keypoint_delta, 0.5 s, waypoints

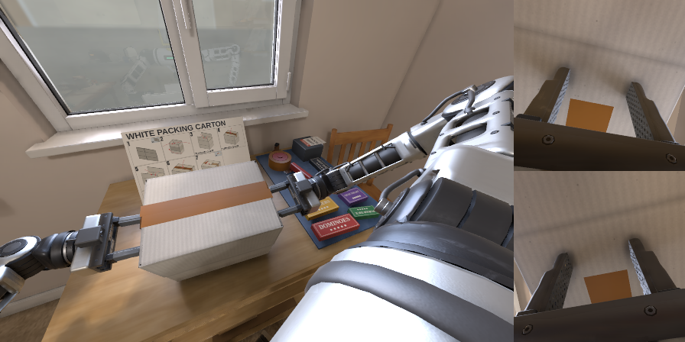R 34 357 312, -95 14 -28, 30 25 -92, 60. L -246 356 226, 93 13 35, -31 -24 92, 60. Base. Head -42 38. Camera 514, 0 62 79, 100 0 0

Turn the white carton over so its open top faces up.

R499499492504446482487517531 L511499490507448483490519532 B500500500
